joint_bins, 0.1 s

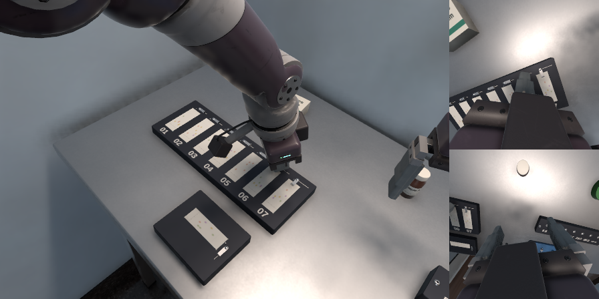R joints 19 47 22 75 0 36 -19, 500 -344 125, 0 0 -100, 0 -100 0, 94. L joints -33 76 11 50 1 25 -27, 557 -131 37, 25 -17 -95, -84 -53 -12, 0. Torso joints 795. Camera 184 -147 476, 63 20 -75, 34 -94 3

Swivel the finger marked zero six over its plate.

128 128 128 128 128 128 128 255 128 129 126 126 128 130 128 0 128
